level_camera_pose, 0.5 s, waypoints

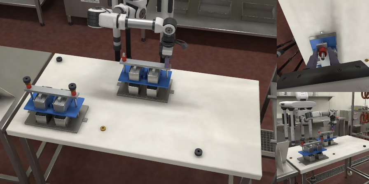R 137 1141 1402, 0 100 0, -17 0 -99, 34. Base. Camera 2140, -1 69 72, 100 1 0
R534785601500600500483500401034 B500500500

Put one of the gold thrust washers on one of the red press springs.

R534779600500600500483500401034
